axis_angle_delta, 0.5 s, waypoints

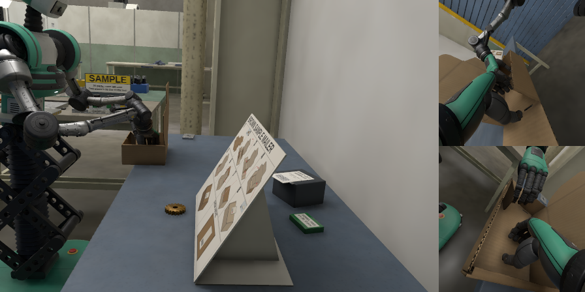R 450 -53 818, 1 0 -100, 8 100 0, 39, tips 15 18 125, 21 72 125, 4 72 125, -12 72 122, -27 74 109. L 408 97 847, 32 -26 -91, -5 95 -30, 55, tips 15 -12 124, 21 -81 125, 4 -82 125, -12 -82 122, -27 -84 109. Base. Camera 660 -1420 1232, 6 96 -26, 100 -5 6

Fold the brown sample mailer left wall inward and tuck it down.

right position: -0.1 -0.2 -1.3; rotation: -0.74 0.63 0.25 0.6; gripper: 4.1; thumb: -0.2 0.3 0.0; index: 0.1 0.9 0.1; middle: -0.1 0.1 0.1; little: 0.0 0.0 0.0
left position: 0.0 0.1 -0.1; rotation: -0.97 -0.03 -0.25 0.1; gripper: 5.5; thumb: 0.0 0.0 0.0; index: 0.1 -0.1 0.0; middle: 0.0 0.0 0.0; ring: 0.0 0.0 0.0; little: -0.1 -0.1 0.0
base: 0.0 0.0 0.0
